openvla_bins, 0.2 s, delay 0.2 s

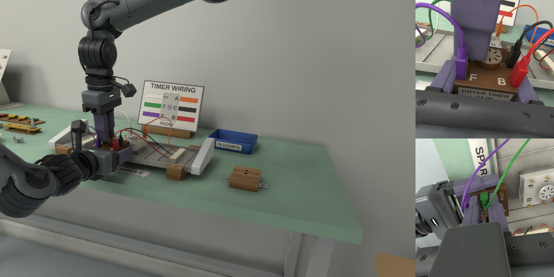R -268 -10 747, -5 92 38, 27 -36 89, 16. L -248 32 775, 25 -20 95, 96 15 -22, 62. Base. Camera 309, 7 -95 -30

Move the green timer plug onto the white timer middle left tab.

128 128 128 128 128 128 0 128 128 128 128 128 128 141 128 128 128
